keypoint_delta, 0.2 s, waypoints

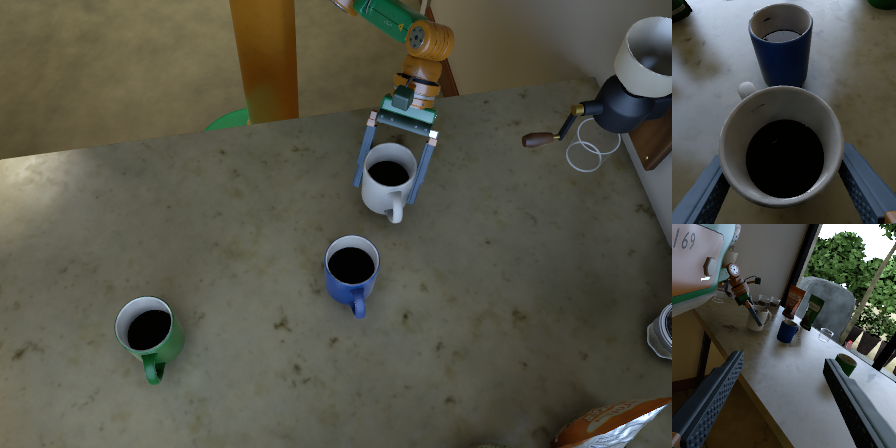R -425 694 720, 83 13 -55, -50 -25 -83, 80. L 102 874 472, -23 71 -67, -94 0 33, 77. Camera 942, 3 91 42, 100 -3 0

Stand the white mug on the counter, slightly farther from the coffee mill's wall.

R500500500499500500499500500 L498511504508500497489501504
